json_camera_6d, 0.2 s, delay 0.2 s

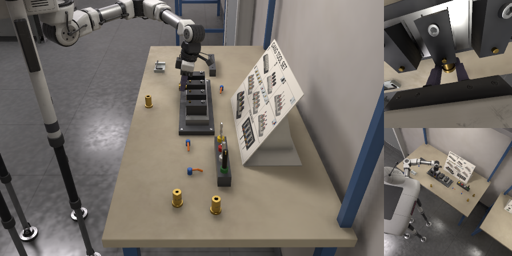R -38 -171 1418, -21 80 57, 1 58 -81, 31. Base. Camera 1610, 0 -82 -57
{"arm": {"position": [-0.038, -0.171, 1.418], "rotation": [0.979, 0.164, 0.125, 0.007, 0.582, -0.813], "gripper": 0.031}, "base": [0.000, 0.000, 0.000]}

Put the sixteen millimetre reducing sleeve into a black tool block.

{"arm": {"position": [-0.034, -0.174, 1.417], "rotation": [1.000, -0.003, 0.007, 0.007, 0.578, -0.816], "gripper": 0.000}, "base": [0.000, 0.000, 0.000]}
